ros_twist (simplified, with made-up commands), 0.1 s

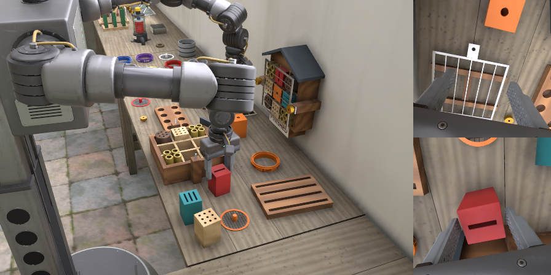R 480 -131 876, 0 0 -100, -97 -25 0, 63. L 640 262 949, 0 0 -100, -100 -7 0, 74. Base. Camera 231 -1013 1585, 19 82 -54, 97 -23 0

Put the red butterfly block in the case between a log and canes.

right_twist: {linear: {x: -0.003, y: -0.001, z: -0.001}, angular: {x: 0.00, y: 0.00, z: 0.00}}
right_gripper: {position: 0.063}
left_twist: {linear: {x: 0.000, y: 0.000, z: 0.000}, angular: {x: 0.00, y: 0.00, z: 0.00}}
left_gripper: {position: 0.074}
cmd_vel: {linear: {x: 0.000, y: 0.000}, angular: {z: 0.00}}
